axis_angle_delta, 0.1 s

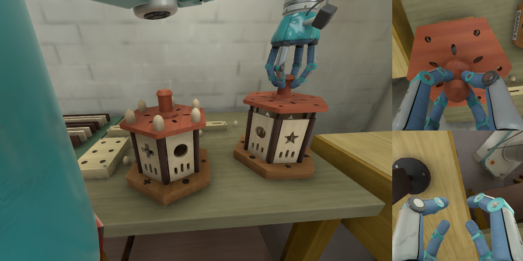R 421 -284 235, -1 -1 -100, 5 100 -1, 39, tips 0 -26 123, 26 0 123, 0 26 123, -26 0 123. L 542 233 203, 2 -1 -100, -100 -1 -2, 21, tips 0 16 123, 17 0 123, 0 -19 123, -18 0 122. Base. Head 52 24. Camera 156 72 255, 56 72 -42, 78 -62 -2

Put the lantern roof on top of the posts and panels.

right position: 0.0 0.0 0.0; gripper: 3.9; thumb: 0.0 0.0 0.0; index: -0.1 0.0 0.0; middle: 0.0 0.0 0.0; ring: 0.0 0.0 0.0
left position: 0.0 0.0 -0.6; gripper: 0.7; thumb: 0.0 -2.1 -1.2; index: -3.0 -0.2 -2.1; middle: 0.1 3.2 -2.1; ring: 2.8 -0.2 -1.9
base: 0.0 0.0 0.0
